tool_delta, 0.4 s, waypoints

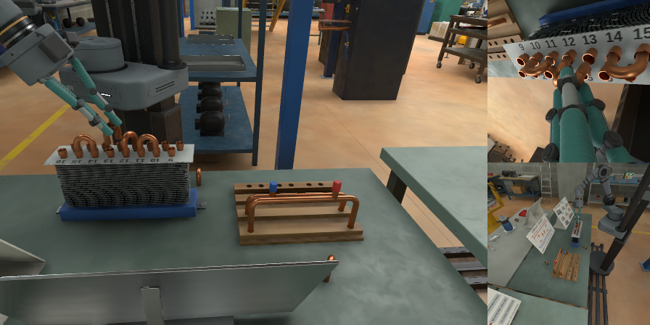R -267 265 605, 53 84 14, -71 53 -46, 17. Base. Camera 483, 2 49 87, 100 -3 0

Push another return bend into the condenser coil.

R500502504501501499496 B500500500
